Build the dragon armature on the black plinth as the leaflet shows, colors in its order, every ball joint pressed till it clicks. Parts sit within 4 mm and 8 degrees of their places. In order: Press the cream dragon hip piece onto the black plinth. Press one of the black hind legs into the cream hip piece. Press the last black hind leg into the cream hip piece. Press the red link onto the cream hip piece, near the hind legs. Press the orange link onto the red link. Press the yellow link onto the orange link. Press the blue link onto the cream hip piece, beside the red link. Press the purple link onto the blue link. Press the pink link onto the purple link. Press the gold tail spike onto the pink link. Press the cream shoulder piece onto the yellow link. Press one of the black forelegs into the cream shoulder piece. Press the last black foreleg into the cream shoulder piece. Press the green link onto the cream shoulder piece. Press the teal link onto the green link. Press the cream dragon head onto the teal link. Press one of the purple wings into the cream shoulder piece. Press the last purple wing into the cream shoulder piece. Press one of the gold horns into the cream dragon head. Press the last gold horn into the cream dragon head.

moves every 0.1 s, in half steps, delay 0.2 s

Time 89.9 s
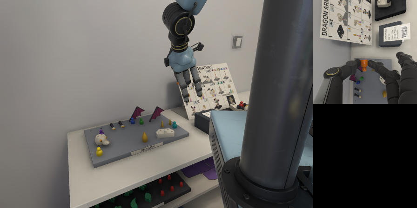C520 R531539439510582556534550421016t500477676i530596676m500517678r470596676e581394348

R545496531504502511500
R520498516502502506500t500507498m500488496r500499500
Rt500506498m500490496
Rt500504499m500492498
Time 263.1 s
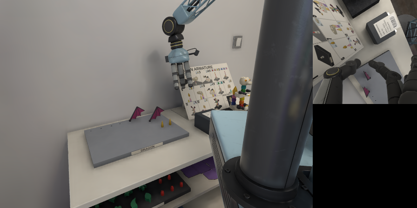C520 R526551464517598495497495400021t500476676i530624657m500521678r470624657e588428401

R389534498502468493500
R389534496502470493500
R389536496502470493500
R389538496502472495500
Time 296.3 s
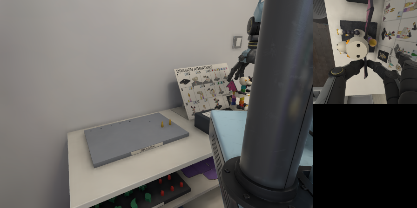C520 R621553477499600509453491588003t500487676i530595676m500513678r470595676e609413381

Rt500492500i500520488m500506500r500520488
Rt500496500i500517488r500518488
R500500500i500511492r500513491
R500498500t500499500i500507494m500501500r500507494
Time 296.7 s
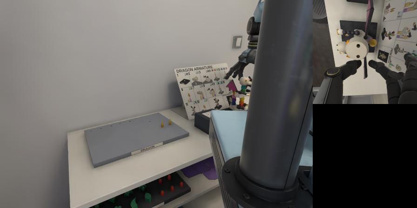C520 R621553477499600509453491588020t500477676i530617663m500521678r470616663e609413381

R500484500i500504497r500504497
R500466500
R494440496i500501499
R485422488
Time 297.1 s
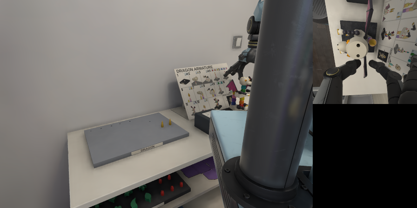C520 R621550477499600509453491588021t500477676i530625657m500521678r470624657e608411379

R463416473
R441428457498500501500i500503497
R419454448496500499500i500505496
R406480443
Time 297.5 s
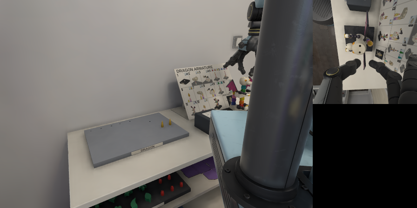C520 R614535472499600509453491588022t500477676i530621660m500522678r470625657e603404369

R399504446i500502498
R398516450496500501500
R400528454
R399534459496500499500
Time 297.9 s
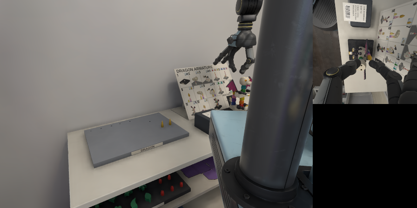C520 R595534461499600508454493588022t500477676i530625657m500522678r470625657e595399361

R400538461
R400542467
R401548471496498501500
R400550473
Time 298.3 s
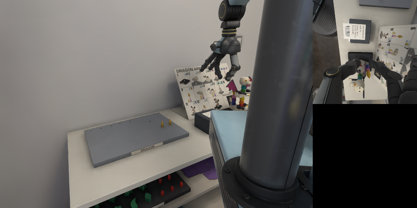C520 R575541452500600506454495588022t500477676i530625657m500522678r470625657e588398360

R399550476
R399552478498500501500
R402554481
R402558487496500501500
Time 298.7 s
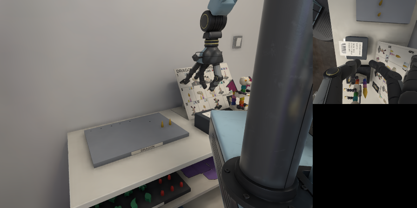C520 R555551447500600504453497588022t500477676i530625657m500522678r470625657e580401366

R403560489
R402560491498500501500
R404562491498498501500
R407562494
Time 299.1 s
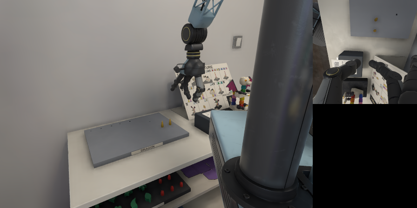C520 R535563444500600502453499588022t500477676i530625657m500522678r470625657e570407375

R415562500
R424560501500500500500
R446550502
R469538502
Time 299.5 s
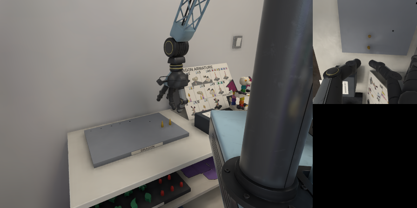C520 R518576443501600500453500588022t500477676i530625657m500522678r470625657e558416384

R488518502501500502500
hold
hold
hold
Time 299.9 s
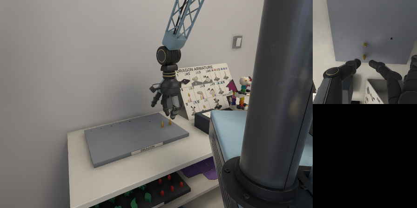C520 R513581443500600500453500588022t500477676i530625657m500522678r470625657e554420387

hold
R499514498
R499528498
R499536498
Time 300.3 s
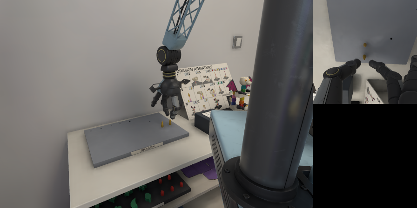C520 R513582443500600500453500588022t500477676i530625657m500522678r470625657e554420387

R500532500t500501500m500499500
R499526498t500505500m500496500
R500520500
R500512500t500504500m500495500
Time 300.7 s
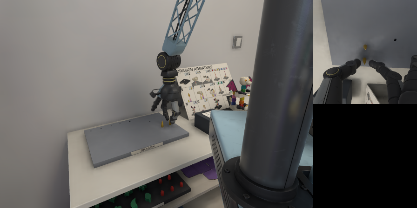C520 R513588443500600500453500588019t500478676i530625657m500520678r470625657e552424391

R502508499t500504500m500495500
Rt500504500m500495500
Rt500504500m500495500
Rt500501500m500499500
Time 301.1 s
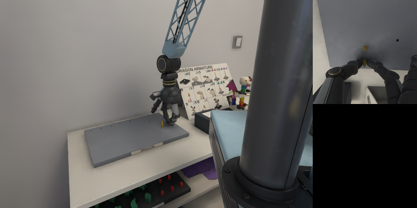C520 R513590443500600500453500588009t500483676i530625657m500515678r470625657e551425392

Rt500504498i500498502m500492497r500498501
Rt500509496i500493506m500485493r500495505
Rt500512494m500480490r500493506
R500496500t500512495i500492506m500481491r500492506
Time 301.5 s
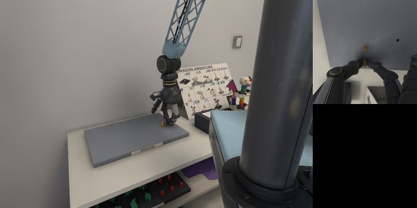C520 R513590443500600500453500588006t500484675i530622659m500513678r470622659e551425392

R500490500t500512495i500492506r500492506
R500484500i500492506r500492506
R502482499i500492505r500492505
R500478500i500492505r500492505
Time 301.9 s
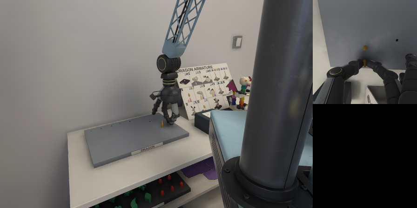C520 R513589443500600500453500588005t500485675i530612667m500513677r470613667e552424391

R500474500i500492505r500492505
R500476500i500492505r500492505
R500484500
hold
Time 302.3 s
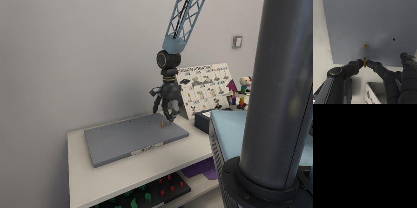C520 R513584443500600500453500588005t500485675i530602673m500513677r470603673e553421389

hold
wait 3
R514482497
R530466494
R559446492
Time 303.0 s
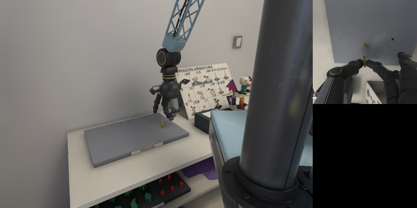C520 R513583443500600500453500588005t500485675i530599675m500513677r470599675e554420388

R582440491
R597436494
R602438495500502500500
R602440501
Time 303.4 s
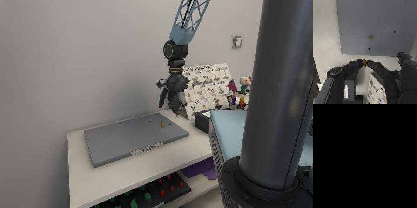C520 R526573442500600501453499588005t500485675i530599675m500513677r470599675e565411380

R603442505
R604442508500500500500
R605444510
R605444515
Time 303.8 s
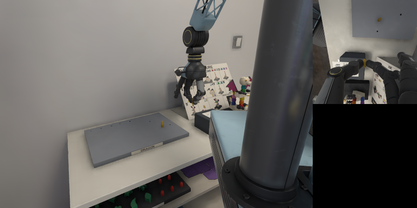C520 R546561442500600501453499588005t500485675i530599675m500513677r470599675e578404370

R604444519500502500500
R603444524
R604446526
R604448532
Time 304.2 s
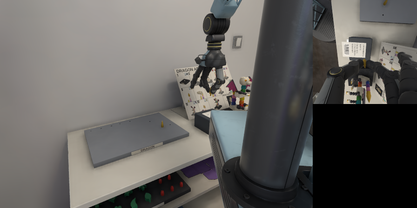C520 R567549446499600502454498589005t500485675i530599675m500513677r470599675e587399363

R602450537
R601450541502502499500
R598454545
R593460548
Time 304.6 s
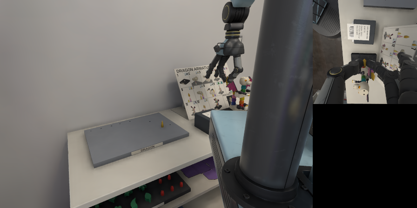C520 R588539453499600502454498589005t500485675i530599675m500513677r470599675e594399360

R583470550
R560488541
R537502527
R518506515
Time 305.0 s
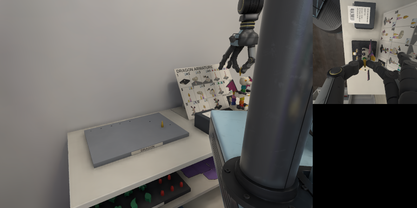C520 R605531463498600502454497589005t500485675i530599675m500513677r470599675e600401364

hold
R500500500
hold
hold
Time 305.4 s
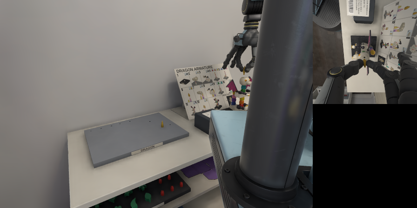C520 R609532466499600503455497589005t500485675i530599675m500513677r470599675e601402366

hold
hold
R500508500
R498516501503500501500
R497518499
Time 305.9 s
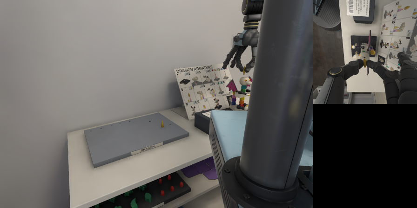C520 R609532466499600503455497589005t500485675i530599675m500513677r470599675e601402366

R499514498
R499510498
R501510502
R500508500
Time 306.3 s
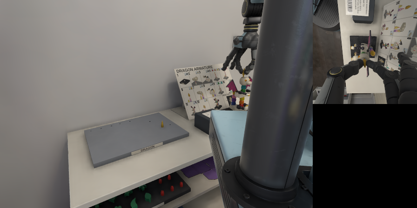C520 R609535466498600504455496589005t500485675i530599675m500513677r470599675e601403367

R500508500
hold
hold
hold
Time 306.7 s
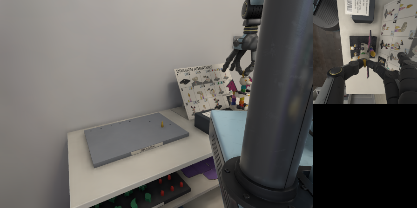C520 R608537466498600504455496589005t500485675i530599675m500513677r470599675e601403368

R500506500
R500510500
R500510500
R500504500t500509496m500486494
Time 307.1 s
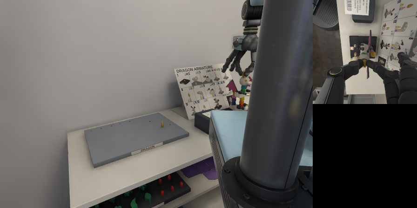C520 R608538466498600504455496589005t500485675i530599675m500513677r470599675e601403368

R500502500t500503499m500495498
Rt500499500m500501500
hold
Rt500499500
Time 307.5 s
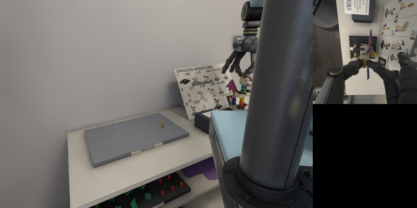C520 R608539466498600504455496589007t500484675i530599675m500514678r470599675e602404369

Rt500499500m500501500
Rt500497500m500503500
Rt500495500m500504500
Rt500495500
Rt500496500
R499498498t500499500i500512492m500502500r500512492
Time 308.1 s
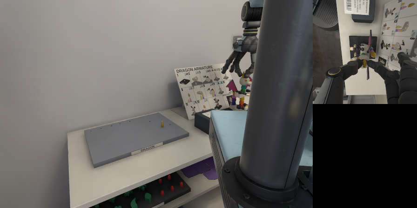C520 R608539466498600504455496589014t500480675i530599675m500518678r470599675e602404369

R497484499i500519488r500515491
R488472496t500499500i500519487m500503500r500516490
R456476490i500512490r500513490
R421494481r500507494
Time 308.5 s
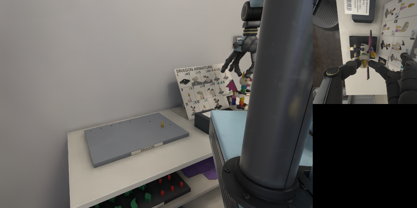C520 R608537466498600504455496589019t500478675i530614666m500520678r470612667e601403367

R397510476497500499500i500505496r500508493
R389520473497498499500i500503497r500509492
R389526473i500504497r500505496
R389530473i500505496r500504496
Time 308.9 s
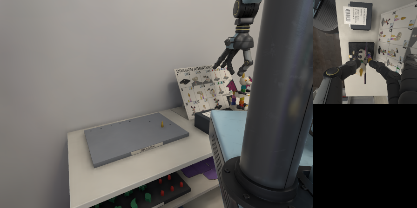C520 R592536461499600503455497589021t500477675i530619662m500522678r470620661e594401365

R388532471498498501500i500505496r500502498
R387534473i500505495
R390538475498498501500
R392540474500498500500i500503497
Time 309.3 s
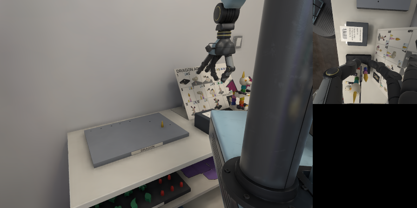C520 R570543455499600502453498588022t500477675i530622659m500522678r470624657e586401366

R392542474500498500500i500503497
R392542474500496500500i500503497
R393544473i500503497
R393548473498498501500i500503497
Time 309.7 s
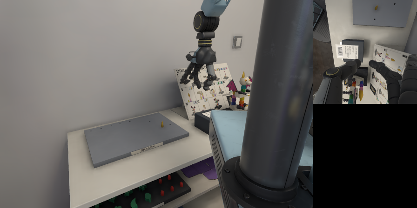C520 R548551450500600502452498588022t500477675i530620661m500522678r470625657e577403370

R396548474498498501500i500503497
R397552476
R399558476500498500500i500503497
R402562474i500503497
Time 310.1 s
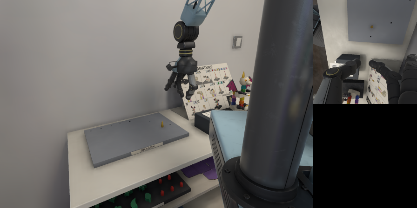C520 R527560444500600501451500587022t500477675i530618663m500522678r470625657e566408376

R414566479500498500500i500503497
R431566484501498502500i500505496
R454558488
R476544491
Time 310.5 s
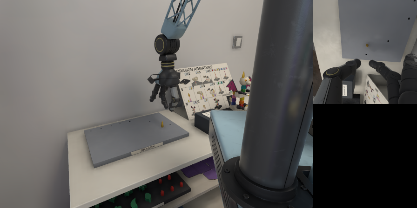C520 R508573439501600500450500587022t500477675i530616665m500522678r470625657e553416382

R492524496i500505495
Ri500504496
Ri500504496
R500498500i500503497
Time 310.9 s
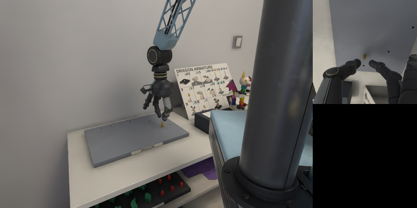C520 R504581438500600500450500586022t500477675i530621660m500522678r470625657e549420385

hold
hold
R502514499i500503497
R502526499i500503497
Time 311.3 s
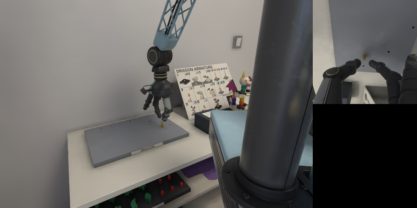C520 R503581438500600501449500586022t500477675i530619662m500522678r470625657e549420385

R500536500i500503497
R500532500i500507494m500499500
R501528497t500504500m500496500
R499520498
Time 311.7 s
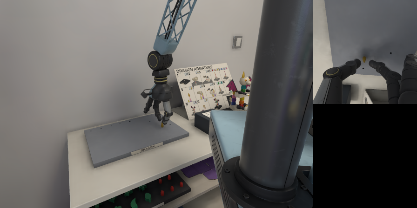C520 R504587438500600500450500586022t500477675i530618663m500522678r470625657e547423388

R499512498m500496500
R500506500t500504500m500496500
Rm500496500
Rt500504500m500496500
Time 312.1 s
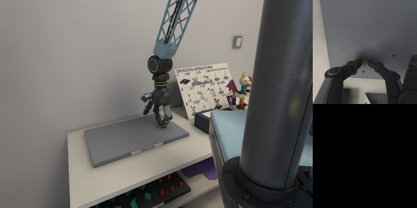C520 R504590438500600500449500586013t500481675i530624657m500517678r470625657e546425389

R500500500m500496500
Rt500499500m500499500
Rt500503499i500499501m500493497r500498502
Rt500509496i500495504m500486493r500493506
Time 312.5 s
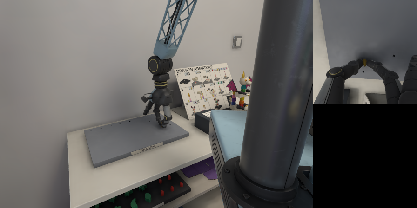C520 R504590438500600501450500586008t500483676i530625657m500514678r470625657e546425390

R500496500t500513495i500491508m500481491
R500492500m500483492r500492506
R500486500i500492506m500483492r500492506
R502482499i500492506r500492506
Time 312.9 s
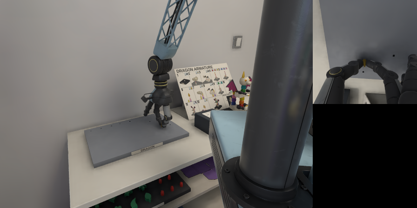C520 R503589438500600501450500586005t500484675i530617663m500512677r470618663e546424389

R502476499i500492505r500492505
R500474500i500493505r500492505
R500478500i500495503r500492505
R500484500i500496502r500492505
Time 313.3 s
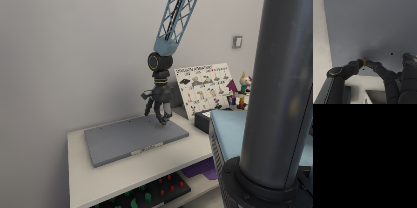C520 R504585438500600501450499586005t500484675i530608670m500512677r470607670e548422387

Ri500499500r500493504
Ri500497501r500496502
Ri500495502
hold
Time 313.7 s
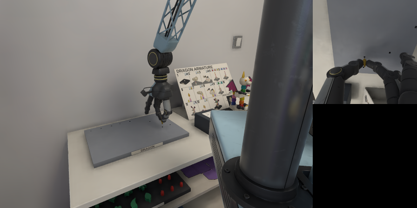C520 R504583438500600501449500586005t500484675i530604672m500512677r470599675e549421386

Ri500494503r500498500
hold
Ri500496502r500497501
hold
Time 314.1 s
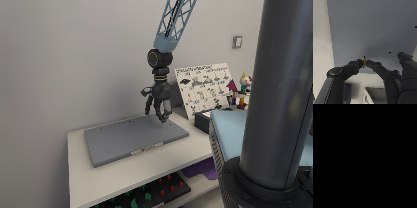C520 R504583438500600501449500586005t500484675i530597675m500512677r470597675e549421386

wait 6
R511482502
R527464505
R553442513
R574434519
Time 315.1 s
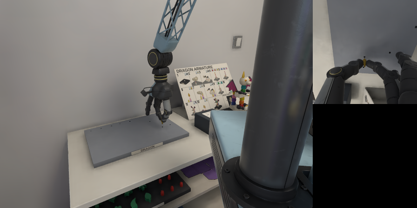C520 R505581438500600501449500586005t500484675i530595676m500512677r470595676e551419385

R586430523
R593432523498502501500
R595434524
R598436526
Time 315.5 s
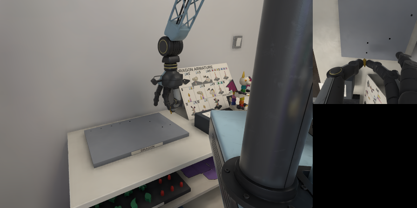C520 R519568442500600501449499586005t500484675i530595676m500512677r470595676e564411379

R597438524499502498500
R598438526
R598440526500502500500
R600442527500502500500
